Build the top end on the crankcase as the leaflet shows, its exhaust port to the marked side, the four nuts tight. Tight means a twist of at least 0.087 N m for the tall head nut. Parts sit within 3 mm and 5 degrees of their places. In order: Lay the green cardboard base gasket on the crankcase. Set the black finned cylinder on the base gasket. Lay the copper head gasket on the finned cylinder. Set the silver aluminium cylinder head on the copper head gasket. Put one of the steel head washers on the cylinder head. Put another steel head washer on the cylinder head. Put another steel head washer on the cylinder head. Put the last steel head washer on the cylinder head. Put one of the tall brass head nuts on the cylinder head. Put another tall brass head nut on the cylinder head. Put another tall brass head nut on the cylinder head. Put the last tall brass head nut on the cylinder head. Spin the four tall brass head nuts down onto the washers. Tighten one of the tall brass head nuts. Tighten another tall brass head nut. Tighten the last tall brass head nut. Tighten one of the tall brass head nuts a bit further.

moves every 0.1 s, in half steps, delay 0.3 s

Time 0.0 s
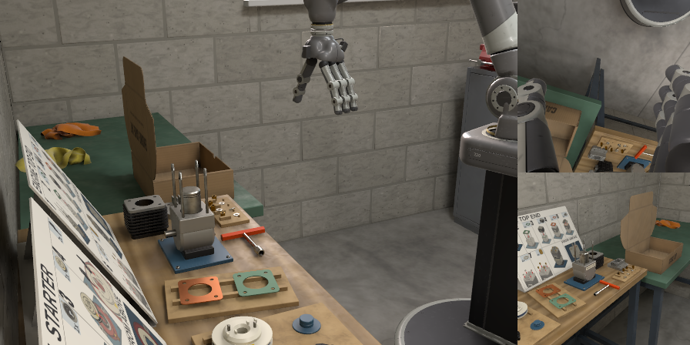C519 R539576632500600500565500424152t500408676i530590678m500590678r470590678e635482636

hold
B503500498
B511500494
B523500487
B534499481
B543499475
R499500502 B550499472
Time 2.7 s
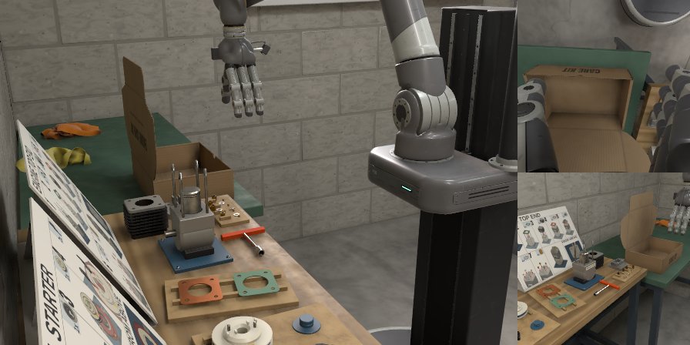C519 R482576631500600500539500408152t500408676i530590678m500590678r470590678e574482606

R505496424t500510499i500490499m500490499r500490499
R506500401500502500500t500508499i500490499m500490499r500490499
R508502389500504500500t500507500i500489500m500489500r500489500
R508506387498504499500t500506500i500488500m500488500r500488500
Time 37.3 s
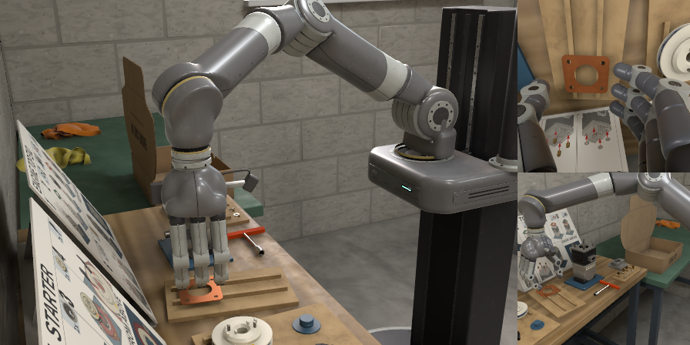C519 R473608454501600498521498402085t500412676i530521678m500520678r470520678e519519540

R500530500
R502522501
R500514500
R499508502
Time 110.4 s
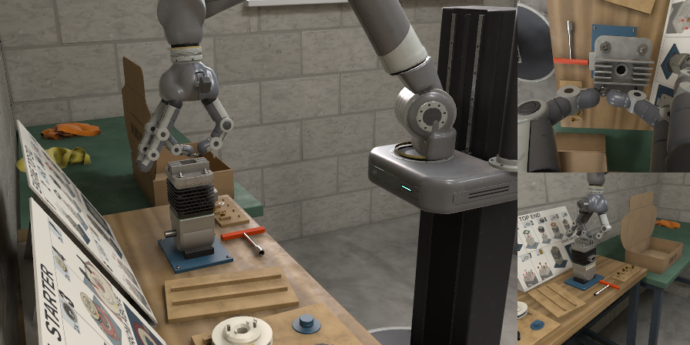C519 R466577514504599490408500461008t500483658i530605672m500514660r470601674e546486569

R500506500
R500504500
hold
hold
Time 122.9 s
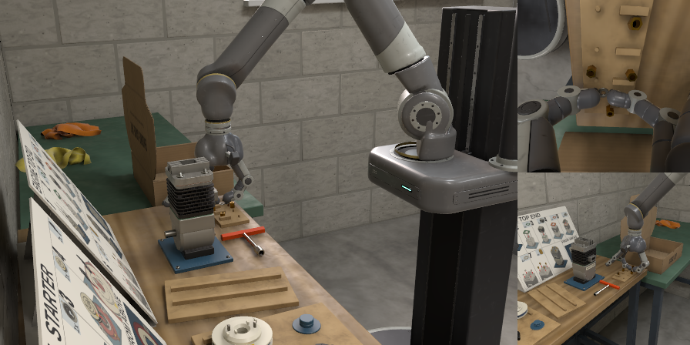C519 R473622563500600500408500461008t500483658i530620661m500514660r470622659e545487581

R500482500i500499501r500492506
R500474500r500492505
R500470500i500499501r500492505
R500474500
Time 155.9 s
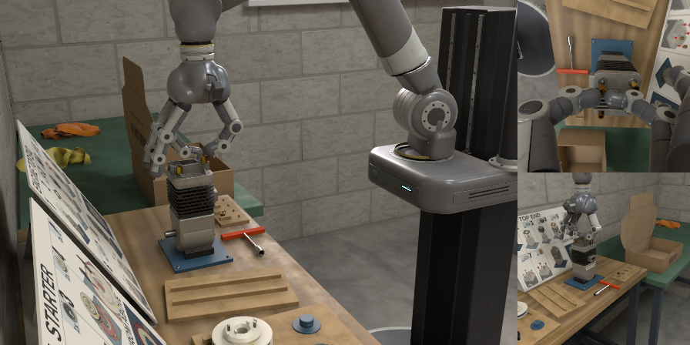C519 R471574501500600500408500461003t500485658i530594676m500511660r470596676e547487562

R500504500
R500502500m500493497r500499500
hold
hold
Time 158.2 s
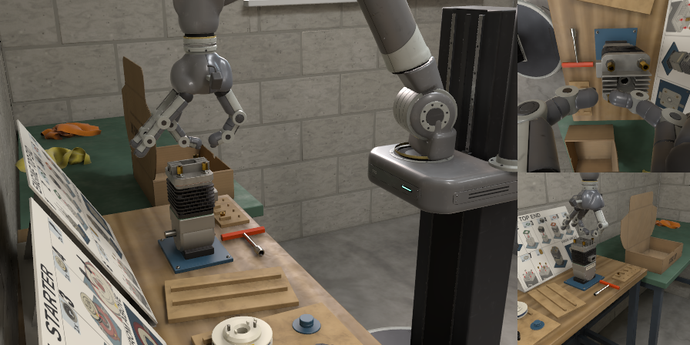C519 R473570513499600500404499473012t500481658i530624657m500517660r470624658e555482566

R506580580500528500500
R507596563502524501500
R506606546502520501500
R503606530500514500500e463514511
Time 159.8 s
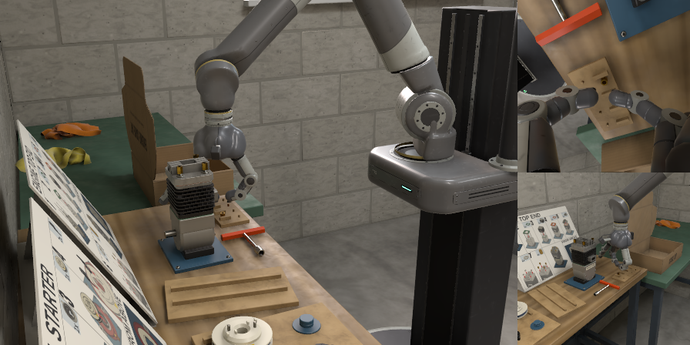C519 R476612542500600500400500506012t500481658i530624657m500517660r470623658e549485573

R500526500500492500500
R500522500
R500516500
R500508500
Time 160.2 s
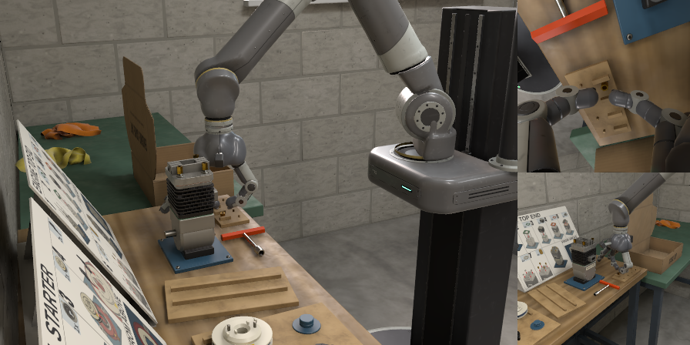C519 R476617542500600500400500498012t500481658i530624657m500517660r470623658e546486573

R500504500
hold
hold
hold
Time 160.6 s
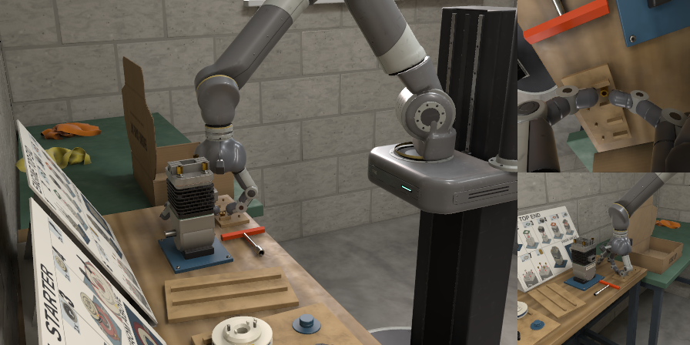C519 R476620542500600500400500498012t500481658i530624657m500517660r470623658e545487573

R500498500t500505500m500495500
hold
Rt500505500m500495500
Rt500504500m500495500
Rt500501500m500498500
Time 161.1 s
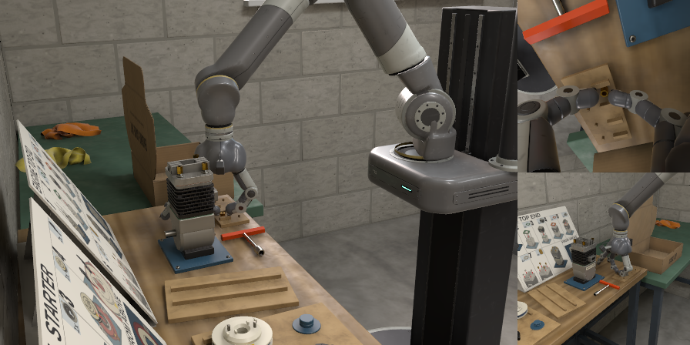C519 R476620542500600500400500498006t500484658i530624657m500513660r470623658e545487573

Rt500500499i500499501m500497498r500501499
Rt500502497i500494505m500494496r500498502
Rt500504497i500493506m500492495r500493506
Ri500492506m500493496r500491508
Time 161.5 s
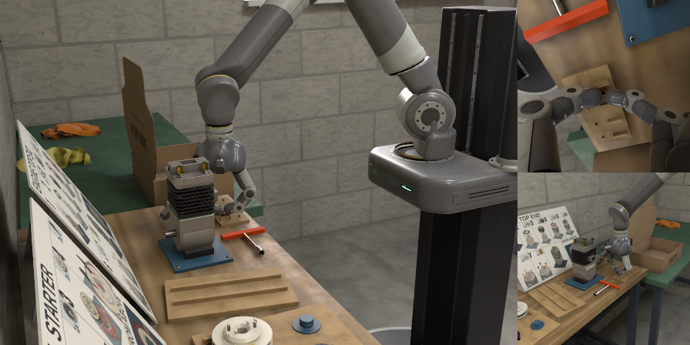C519 R476619542500600500400500498003t500485659i530624657m500512661r470623658e545487573

R500496500t500505497i500492506r500490507
R500490500i500492506r500493505
R500482500i500492505r500492505
R500476500i500492505r500492505
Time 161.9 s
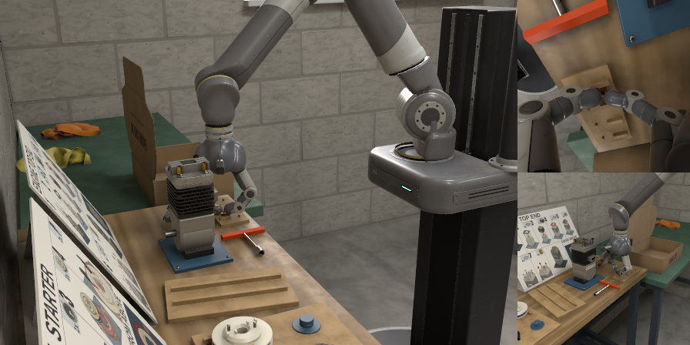C519 R476619542500600500400500498003t500485658i530615664m500511660r470613666e545487573

R500472500i500492505r500493504
R500472500i500492505r500494503
R500480500i500492504r500495503
R500490500i500494503r500495503
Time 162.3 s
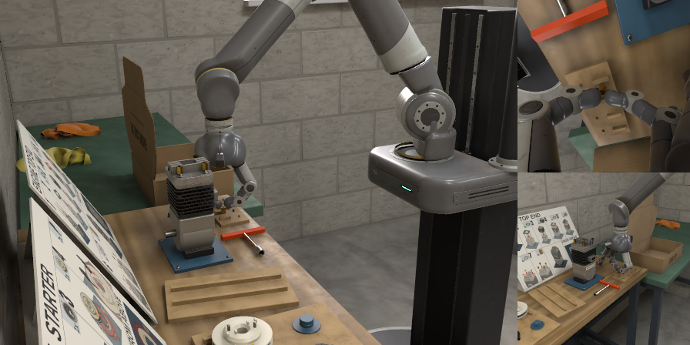C519 R476614542500600500400500498003t500485658i530605671m500511660r470604672e548485573

hold
Ri500496502r500498501
hold
hold
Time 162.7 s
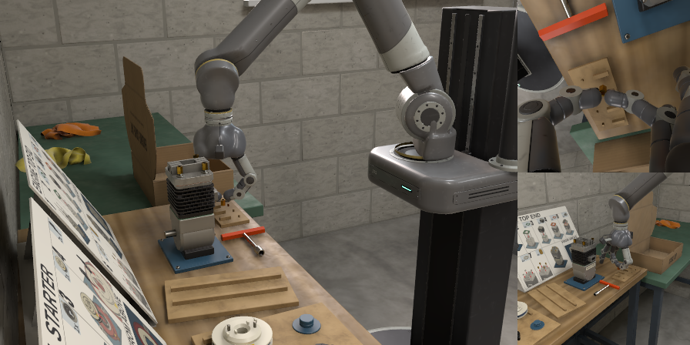C519 R476611542500600500400500498003t500485658i530597675m500511660r470598675e550485573

R498486499500498500500
R497470495500494500500
R493450487500490500500
R486432479500488500500
R477418466500484500500
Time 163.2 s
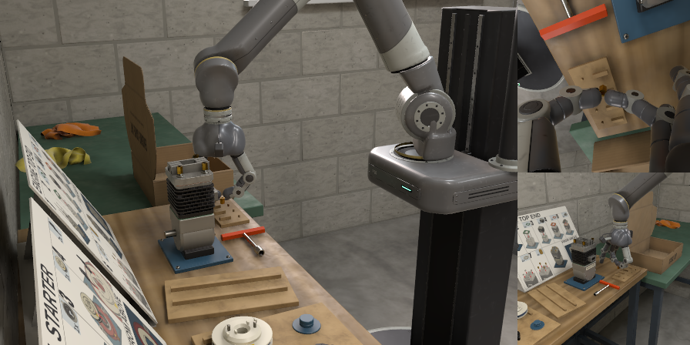C519 R476609541500600500400500497003t500485658i530595676m500511660r470598676e550484573

R471410453500480500500
R465412445501480498500
R460420439501482498500
R455430431501482498500
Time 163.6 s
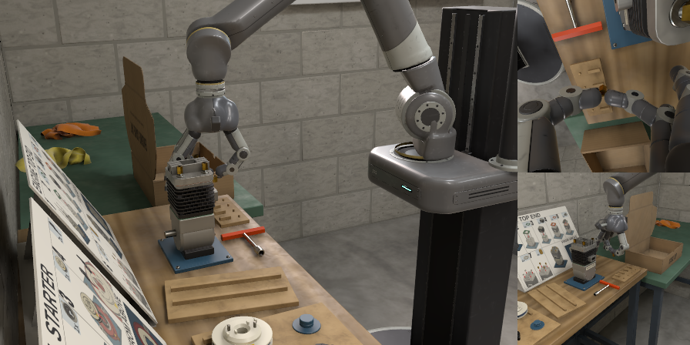C519 R471590534499600500401499484003t500485658i530595677m500511660r470598676e554482572

R452440426500480500500
R456460432500482500500
R464478442500486500500e450532478
R473492460500490500500
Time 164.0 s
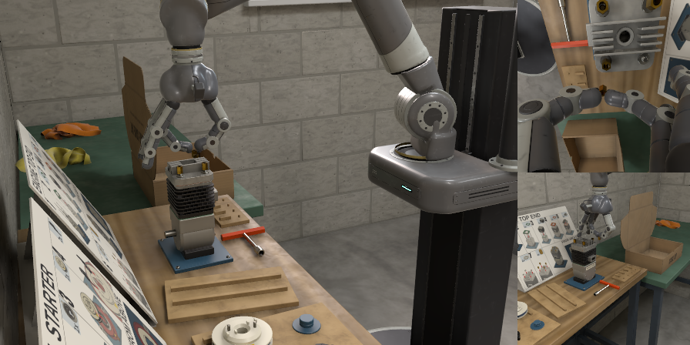C519 R461574519500600500405500469003t500485658i530595677m500511660r470598676e546487567

R482502478500494500500
R493504489
hold
hold
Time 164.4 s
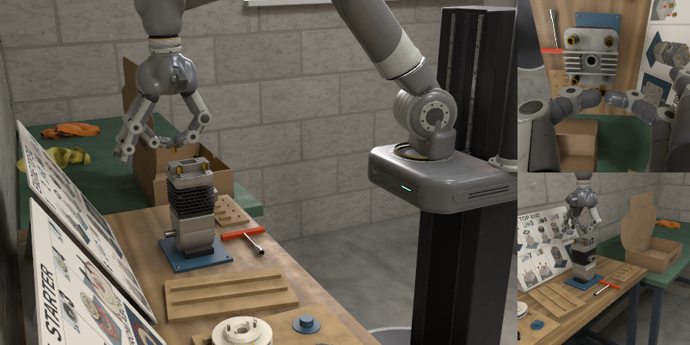C519 R455571510500600500408501461003t500485658i530595677m500511660r470598676e538493563

hold
R498502499
R498506499
R499510502
R499514502499498502500
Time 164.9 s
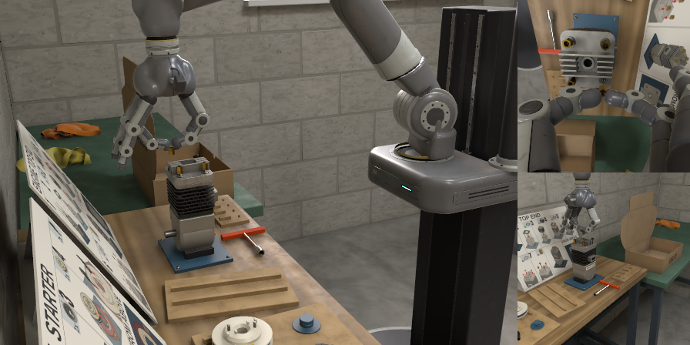C519 R455571509500600500408500461003t500485658i530595677m500511660r470598676e537493562

R500516500
R502516501500500500500
R500512500
R500508500
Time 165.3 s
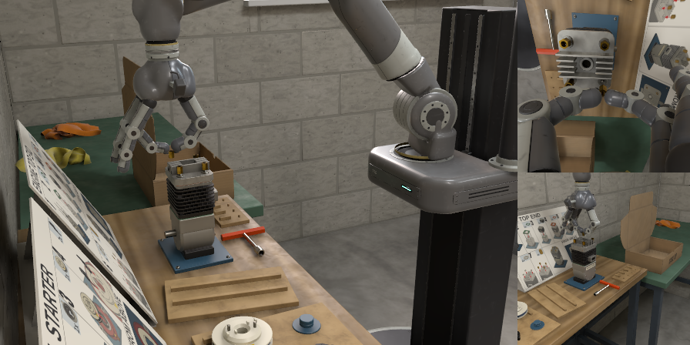C519 R455574509500600500408500461003t500485658i530595677m500511660r470598676e537493563

R500506500
hold
hold
Rt500504498m500495498
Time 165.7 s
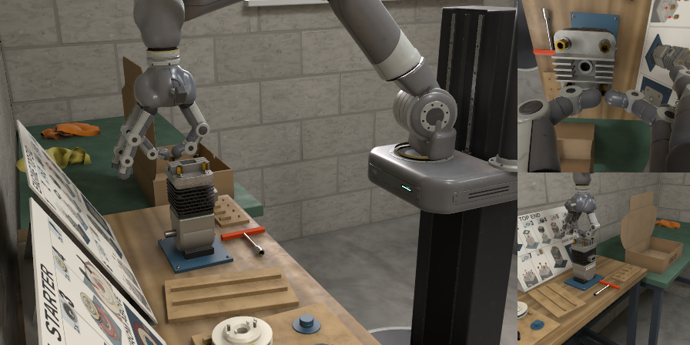C519 R455576509500600500408500461003t500485658i530595677m500511660r470598676e537493563

Rt500501499m500498499
Rt500499500m500501500
Rt500498500m500502500
Rt500496500m500504500
Rt500495500m500505500
Rt500488500i500515492m500513500r500513492
Rt500482500i500520488m500519500r500516490
Rt500481507i500520487m500525512r500516490
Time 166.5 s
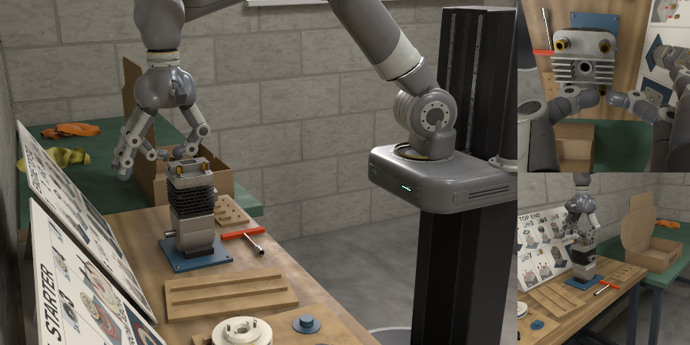C519 R455577509500600500408500461009t500482658i530595677m500514660r470598676e537493563

Rt500478516i500516489m500519516r500515489
Rt500483517i500511492r500511491
Rt500482514i500507494m500507508
Rt500482509m500505504r500504496
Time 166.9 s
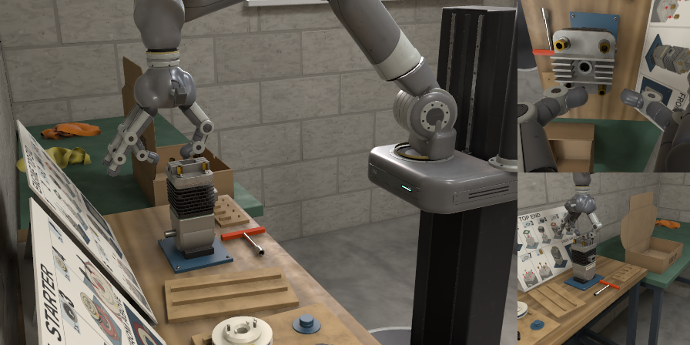C519 R454576509499600500408499461051t500466663i530617663m500540671r470617664e537493563

Rt500482505i500501498m500503502
Rt500482501i500505496
Rt500481500i500505496
Rt500480499
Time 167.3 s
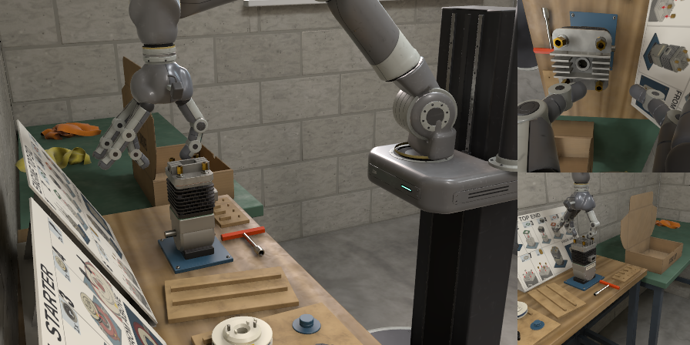C519 R453575509500600501408501461060t500464674i530621661m500547678r470623658e536494562

Rt500476500
Rt500474501
Rt500472502
R514506502t500470502
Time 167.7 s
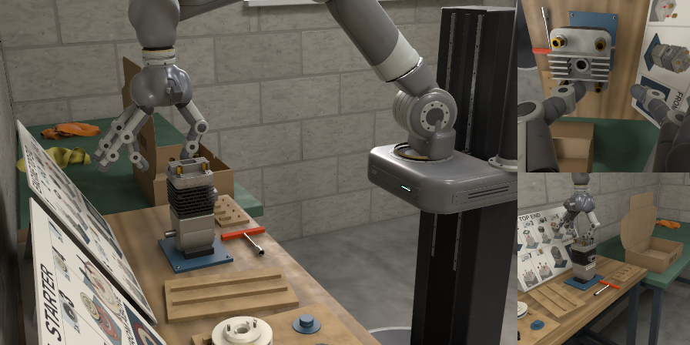C519 R453576509500600501408501461061t500463672i530624657m500548678r470624657e536494562

R516500503t500469501
R516494503t500467501
R520486504498492499500t500466501
R526478504498482499500t500466500
R534480504500468500500t500466499
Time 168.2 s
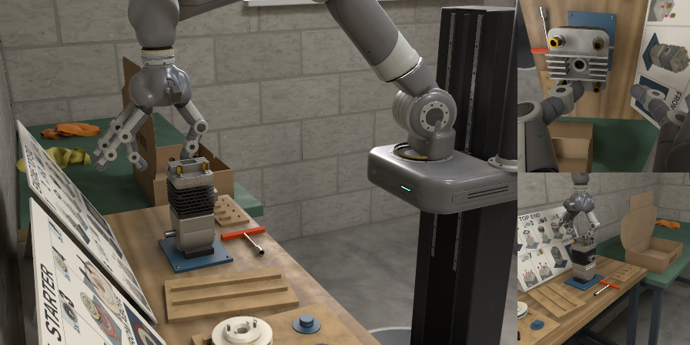C519 R453575509500600500408500461064t500460673i530625657m500548678r470624657e536494562

R545480504501452498500t500465499
R539486502498438499500t500488500
R529496507499428497500t500514502
R531498510500424500500t500521502
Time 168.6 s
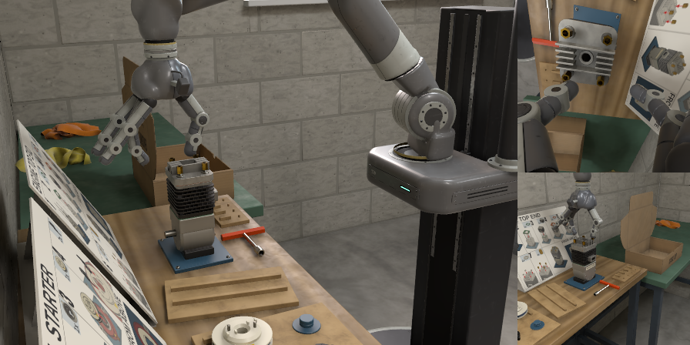C519 R457571510500600500418500443089t500435675i530625657m500548678r470624657e540491565

R534498506500424500500t500519501
R534498506500426500500
R531498508498426499500e516490522
R531498508499428497500e514492521
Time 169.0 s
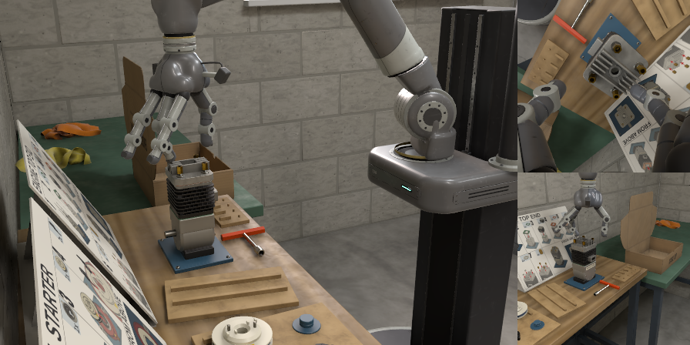C519 R464570511500600499461499408082t500443676i530625657m500548678r470624657e545487569

R527502506500436500500e514492515
R522508505500450500500
R516514503500466500500
R508518502500482500500
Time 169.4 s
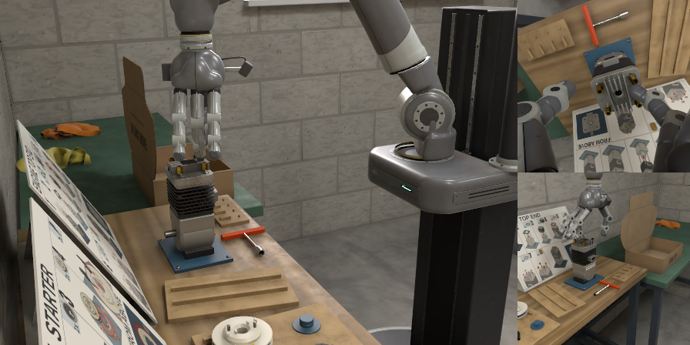C519 R471570513500600498517498401075t500450676i530625657m500548678r470624657e550485573

R502520501500492500500
R502516501
R500510500
hold
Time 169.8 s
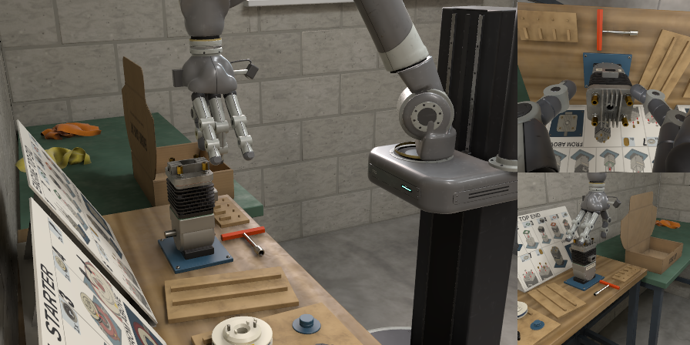C519 R474573514500600498539498408074t500450676i530625657m500548678r470624657e550484574

hold
hold
R472500489
R445500476
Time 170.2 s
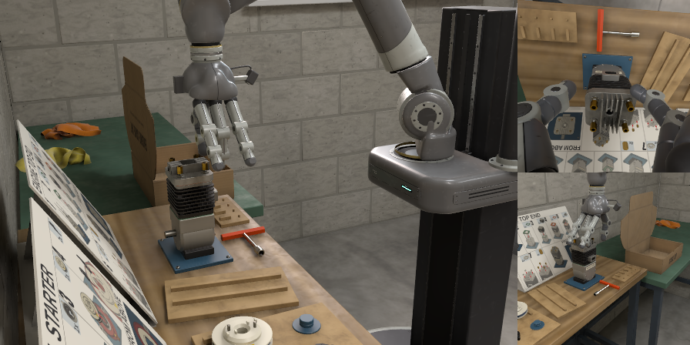C519 R474575514500600498540498408074t500450676i530625657m500548678r470624657e550484574

R431502472501502498500
R424500476
R429502478m500495500
R440500471
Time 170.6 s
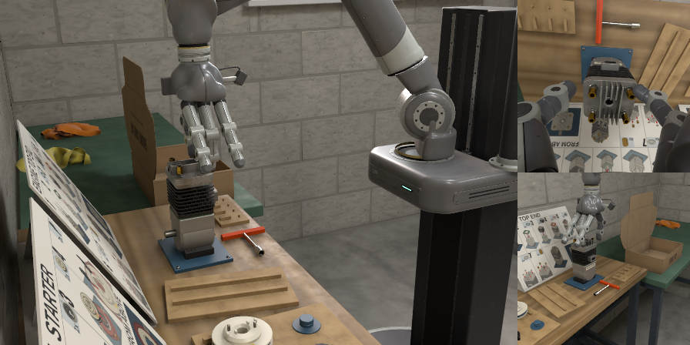C519 R465575509501600498540498408079t500450676i530625657m500552678r470624657e540490571

R452498451
R489504442m500493499
R533498468m500498500
R558496508
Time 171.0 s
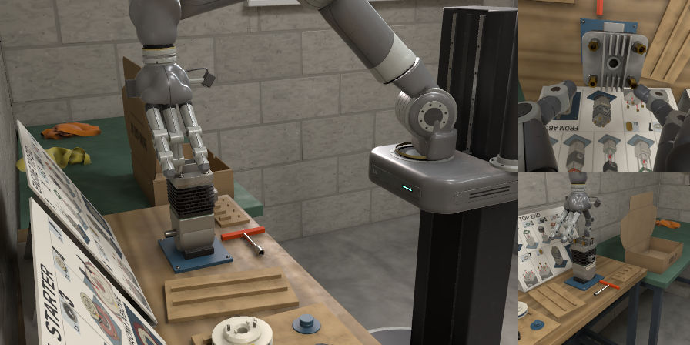C519 R452575502502600498539498408076t500450676i530625657m500549679r470624657e529500564

R566496529m500501500
R578500526e553456538
R576496519t500504499
R562500530
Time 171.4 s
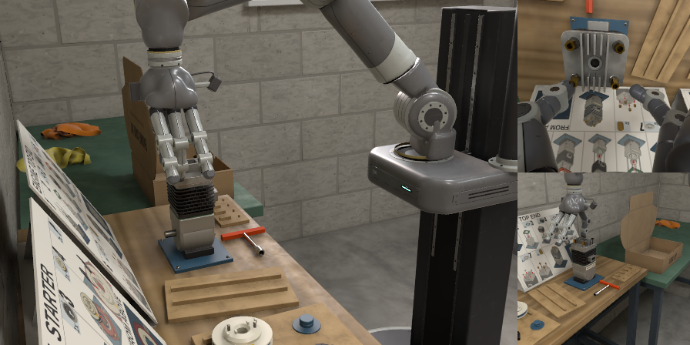C519 R459575500500600499539499408077t500446676i530625657m500547678r470624657e532497564

R547502550
R516496557t500507500
R469500532t500502500
R441502494
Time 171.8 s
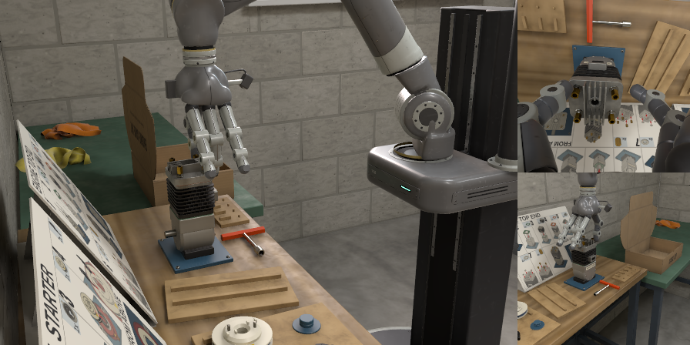C519 R474575508500600498540498408076t500448676i530625657m500548678r470624657e547486572

R433502473
R422498473m500496500
R428502477m500495500
R438500470m500498500
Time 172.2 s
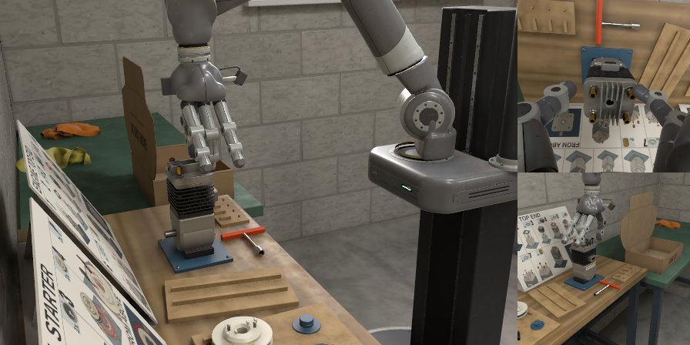C519 R465575509501600498540498408078t500451676i530625657m500552678r470624657e540490572

R452500451
R489504442m500494499
R530498470m500499500
R558496508
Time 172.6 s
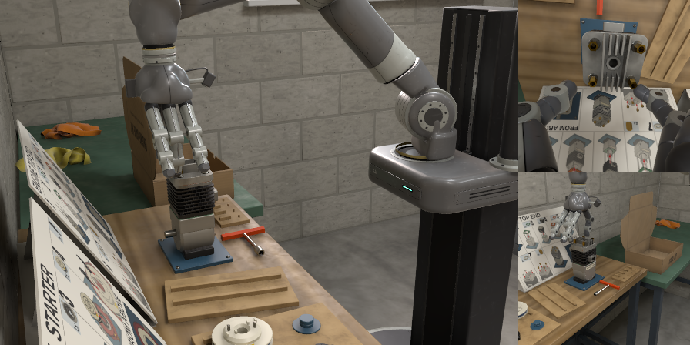C519 R452575502502600498539498408075t500451676i530625657m500549678r470624657e529500564

R567498527e550452541
R580500525e553456538
R576496519t500504500
R562500530
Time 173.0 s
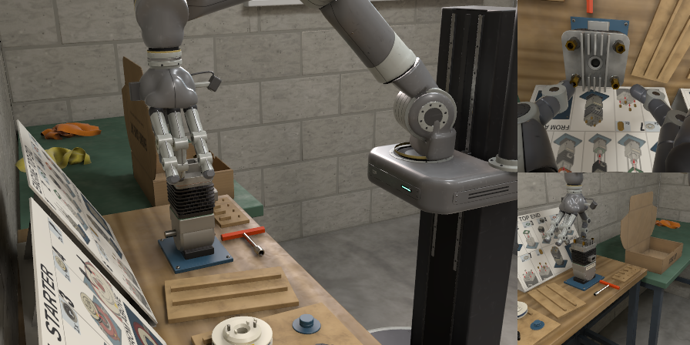C519 R461576501501600498539498408078t500447676i530625657m500548678r470624657e535494567

R549500551
R516496557t500507500
R470500530t500502500
R439502493
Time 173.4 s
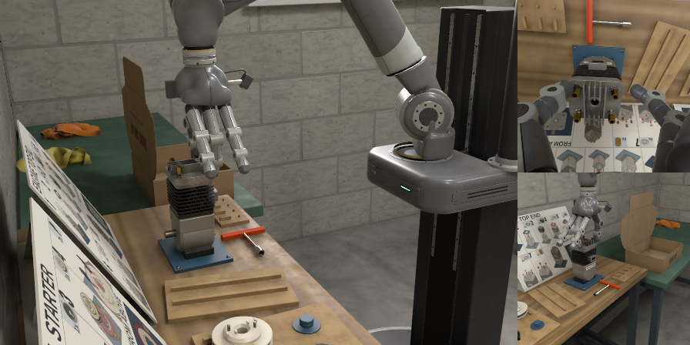C519 R475575508500600498540498408076t500448676i530625657m500548678r470624657e548486572

R433502475
R424500474
R428502477m500495500
R438500470m500498500
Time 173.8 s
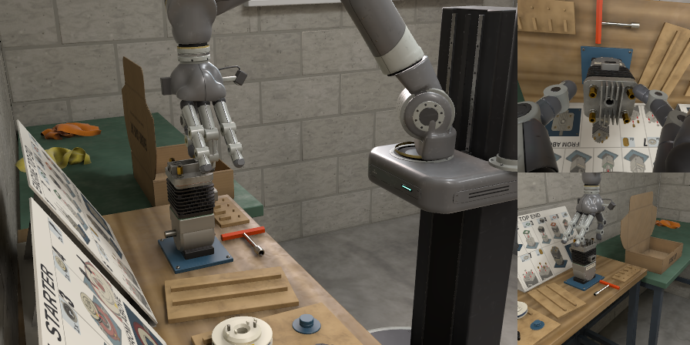C519 R465575509501600498540498408078t500450676i530625657m500552678r470624657e540490572

R452498451
R489504442m500493499
R530498470m500498500
R558496508
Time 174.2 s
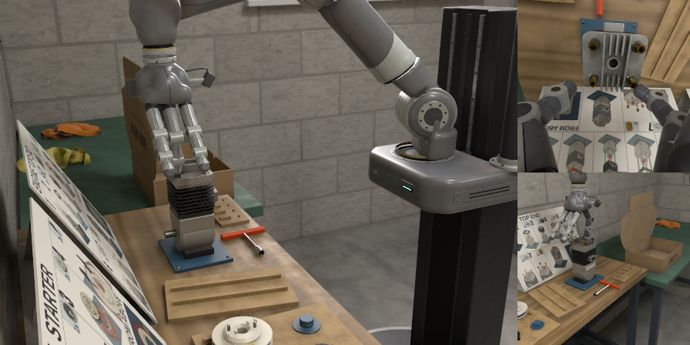C519 R452575502502600498539498408075t500450676i530625657m500549678r470624657e529500564

R567498527m500501500
R578500525e553456538
R576496519t500504500
R561500532
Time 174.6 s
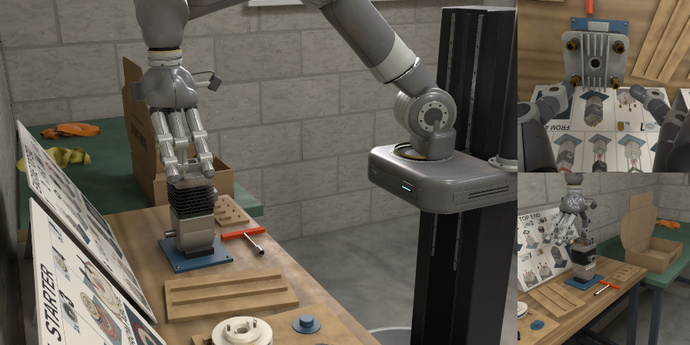C519 R461575501501600498539498408077t500447676i530625657m500547678r470624657e535494566

R548502549
R514496557t500506500
R470500530t500502500
R441502494
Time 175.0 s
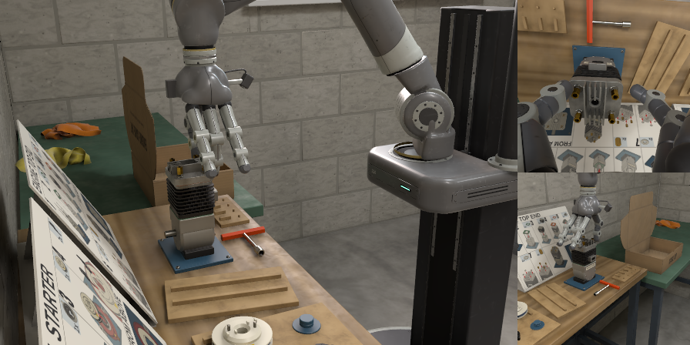C519 R475575508500600498539498408076t500449676i530625657m500548678r470624657e547486573

R433502475
R422500473
R428504477m500495500
R438500470m500498500
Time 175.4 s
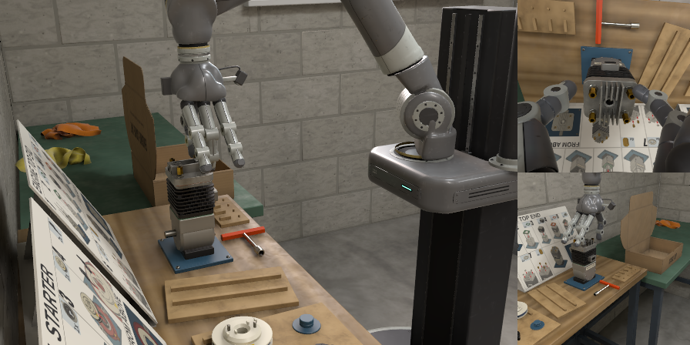C519 R465575509501600498540498408078t500450676i530625657m500552678r470624657e540490572

R454498452
R489504442m500493500
R530498470m500498500
R556496507
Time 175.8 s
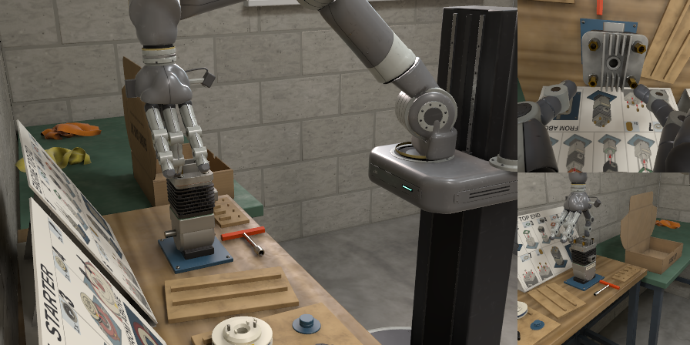C519 R453575503502600498539498408077t500450676i530625657m500550678r470624657e531497567

R567496527m500501500e550454541
R578500526
R576498519
R563500528
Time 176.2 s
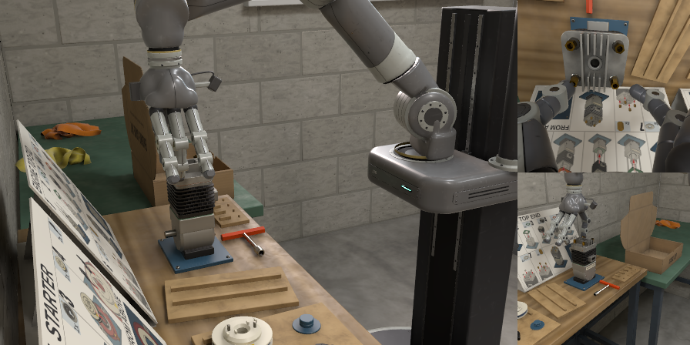C519 R461575501501600498539498408077t500447676i530625657m500547678r470624657e535494567

R547500550
R519496558t500507500
R499500542t500503500
R495502517t500501500
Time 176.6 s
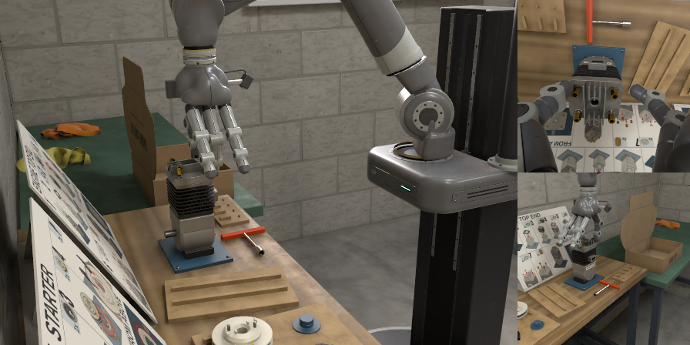C519 R474575508500600498539498408076t500448676i530625657m500547678r470624657e547486573

hold
hold
R472500489
R442500478
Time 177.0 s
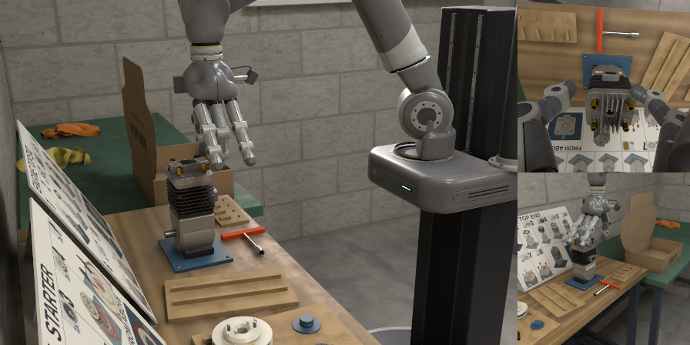C519 R474575513501600498539498408074t500451676i530625657m500548678r470624657e550484575

R431502472
R424500476501500503500m500496500
R429502478m500495500
R440500471m500498500
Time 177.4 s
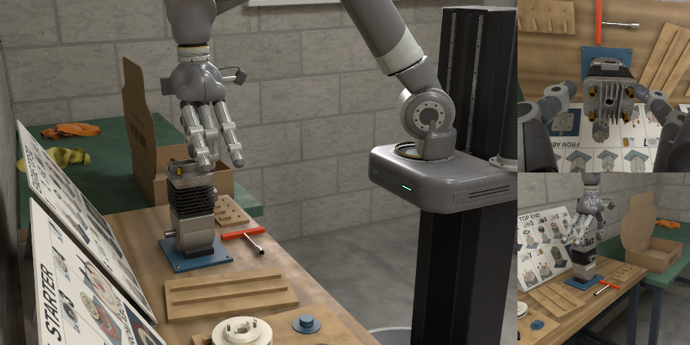C519 R465575509501600498540498408078t500451676i530625657m500552678r470624657e540490572

R454498454
R488504444m500494500
R530498470
R559496506m500499500
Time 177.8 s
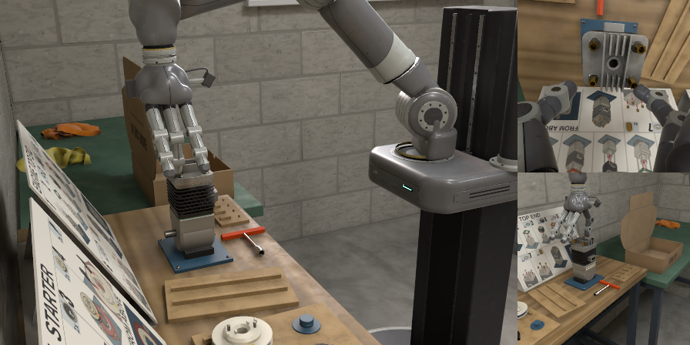C519 R452575502502600499540498408075t500451676i530625657m500549678r470624657e528500564

R567496527m500501500e550454541
R578500526m500501500
R575498521
R564500529
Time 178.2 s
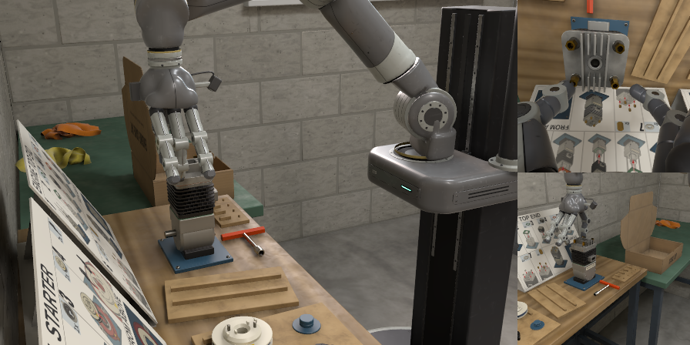C519 R459575500500600499540499408077t500446676i530625657m500547678r470624657e532496564

R550500549
R514496557t500507500
R470500530t500502500
R440502496
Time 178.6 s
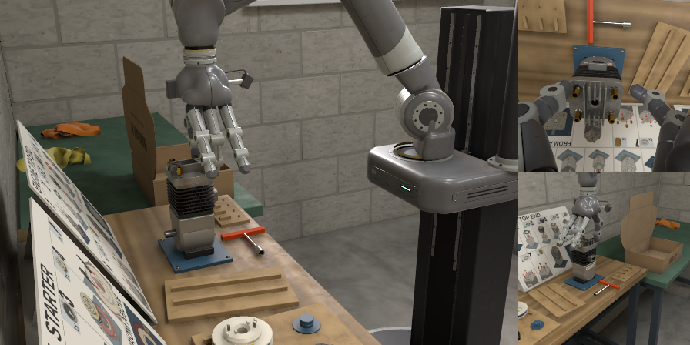C519 R475575508500600499540499408076t500448676i530625657m500548678r470624657e547486573

R433502475
R422500473m500496500
R426504477m500494500
R438500470m500498500
